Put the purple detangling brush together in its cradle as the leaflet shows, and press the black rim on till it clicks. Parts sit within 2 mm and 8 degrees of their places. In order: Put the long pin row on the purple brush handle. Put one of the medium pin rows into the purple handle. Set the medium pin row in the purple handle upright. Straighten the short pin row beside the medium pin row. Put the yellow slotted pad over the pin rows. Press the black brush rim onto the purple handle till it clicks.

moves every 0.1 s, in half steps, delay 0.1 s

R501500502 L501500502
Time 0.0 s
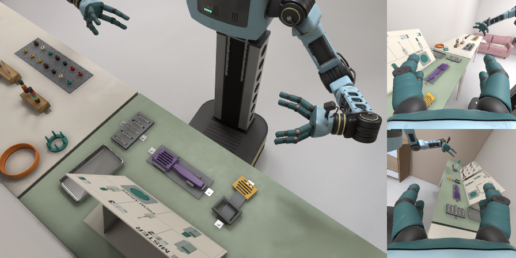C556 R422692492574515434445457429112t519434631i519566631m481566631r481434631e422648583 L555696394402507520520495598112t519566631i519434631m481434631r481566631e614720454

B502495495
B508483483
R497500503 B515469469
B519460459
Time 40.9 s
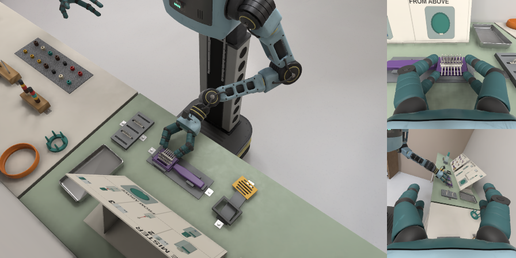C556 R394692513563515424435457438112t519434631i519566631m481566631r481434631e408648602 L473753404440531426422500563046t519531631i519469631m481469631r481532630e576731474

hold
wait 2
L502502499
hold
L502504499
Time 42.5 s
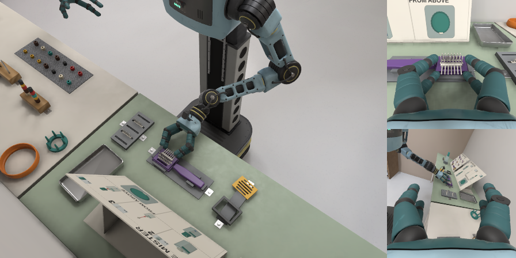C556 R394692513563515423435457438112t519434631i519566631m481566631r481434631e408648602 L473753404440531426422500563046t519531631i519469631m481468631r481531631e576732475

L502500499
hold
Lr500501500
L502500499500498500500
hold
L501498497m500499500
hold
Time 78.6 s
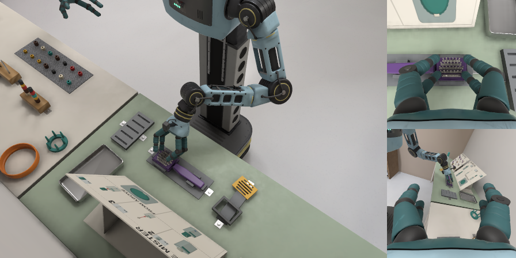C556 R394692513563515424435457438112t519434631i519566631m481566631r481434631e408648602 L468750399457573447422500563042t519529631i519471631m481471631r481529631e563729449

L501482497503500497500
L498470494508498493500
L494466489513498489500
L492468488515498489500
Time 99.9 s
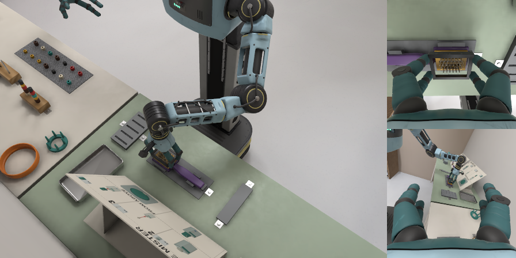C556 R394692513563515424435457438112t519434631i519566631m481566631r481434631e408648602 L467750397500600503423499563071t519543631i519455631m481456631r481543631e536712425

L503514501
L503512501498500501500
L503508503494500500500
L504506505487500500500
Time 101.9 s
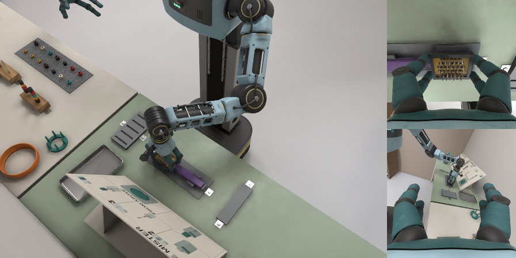C556 R394692513563515423435457438112t519434631i519566631m481566631r481434631e408648602 L467756397501600502423499563071t519543631i519456631m481456631r481544631e536713426

L504500499
hold
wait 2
L504502499
L504506499
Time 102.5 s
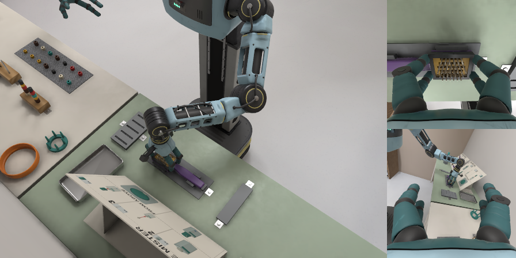C556 R394692513563515423435457438112t519434631i519566631m481566631r481434631e408648602 L467756397501600503423499563071t519543631i519456631m481456631r481544631e536712425

L504510499
L504514499
L504516499
L504520499
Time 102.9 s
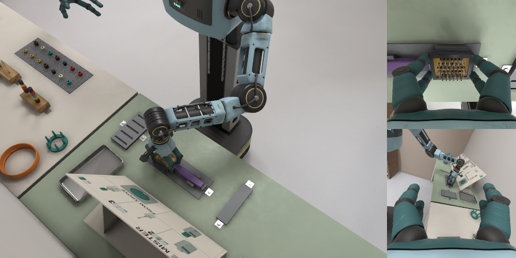C556 R394692513563515423435457438112t519434631i519566631m481566631r481434631e408648602 L467756397501600503423499563071t519543631i519456631m481456631r481544631e536712425

L504524499
L504528499
L504532499t500476497i500538493m500538492r500462492
L503534497
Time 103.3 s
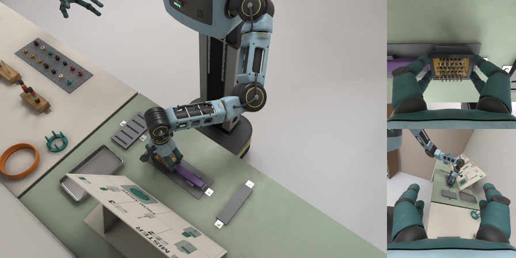C556 R394692514563515423435457438112t519434631i519566631m481566631r481434631e408648602 L467757397501600502423499563071t519543631i519456631m481456631r481544631e536713426

L501502496t500477497i500536493m500537493r500463493
L503502497
hold
hold
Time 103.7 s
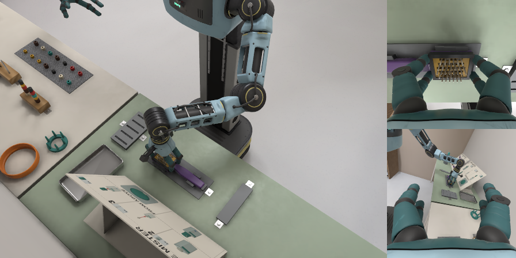C556 R394692514563515423435457438112t519434631i519566631m481566631r481434631e408648602 L467757397501600502423499563071t519543631i519456631m481456631r481544631e536713426

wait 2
L504504499t500481499i500529496m500530496r500470496
Lt500493500i500511500m500511500r500489500
L502502499t500501500i500499500m500499500r500501500
L502500499t500503500i500497500m500497500r500503500
L502482499t500504500i500495500m500495500r500504500
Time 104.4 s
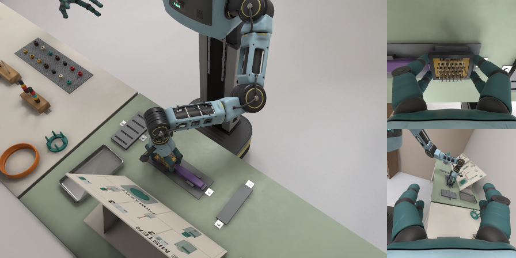C556 R394692513563515423435457438112t519434631i519566631m481566631r481434631e408648602 L467757397501600503423499563074t518545631i519455631m481455631r481545631e536713426

L505460503499500503500i500498500m500498500r500502500
L515432514494500506500t500507500i500493500m500492500r500507500e526482485
L527416529487500511500i500496500m500494500r500505500e555468475
L541412545480500515500i500496500m500495500e582464474
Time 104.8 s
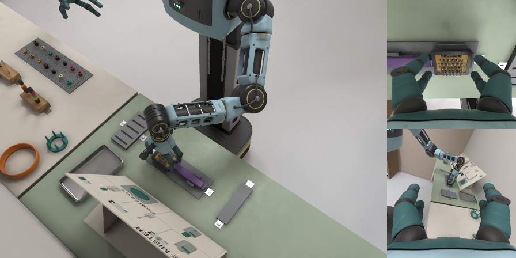C556 R394692513563515424434457438112t519434631i519566631m481566631r481434631e408648602 L468751397500600502423499563082t518549631i519451631m481452631r481549631e538712425

L548420555474498522500e595472487
L551434557470498525500
L545446552469500527500
L538458542467500528500
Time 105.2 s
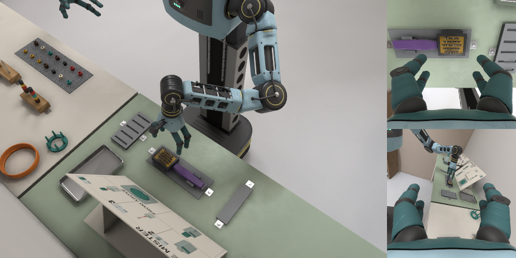C556 R394692513563515424435457438112t519434631i519566631m481566631r481434631e408648602 L473738404490599488422500563090t518553631i519447631m481447631r481552631e553707422

L528468533469500525500
L518480521479500518500
hold
L504496505497500503500
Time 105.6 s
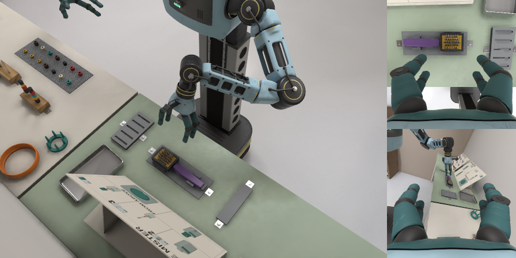C556 R394692513563515424435457438112t519434631i519566631m481566631r481434631e408648602 L479731411474591468422500563090t518553631i519447631m481447631r481552631e565705425

L503500501
hold
hold
hold
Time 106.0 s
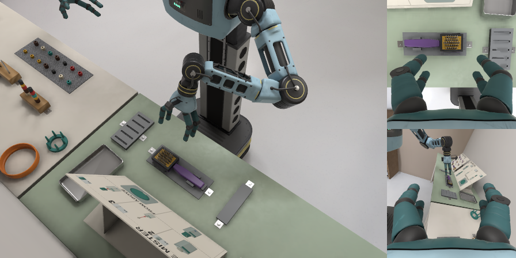C556 R394692513563515424435457438112t519434631i519566631m481566631r481434631e408648602 L479730411473590467422500563090t518553631i519447631m481447631r481552631e566705425

hold
hold
hold
hold
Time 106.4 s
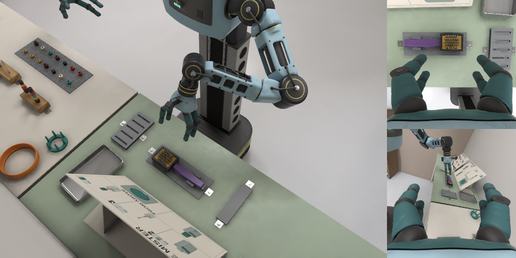C556 R394692513563515424435457438112t519434631i519566631m481566631r481434631e408648602 L479731411473591467422500563090t518553631i519447631m481447631r481552631e566705425

hold
hold
hold
hold
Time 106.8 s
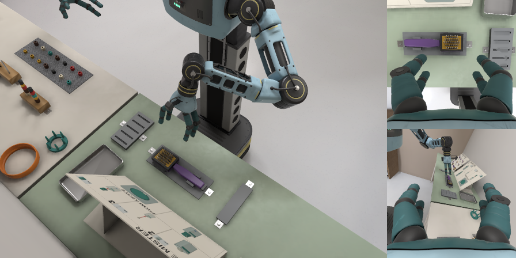C556 R394692513563515424435457438112t519434631i519566631m481566631r481434631e408648602 L479731411473591467422500563090t518553631i519447631m481447631r481552631e566705425

done
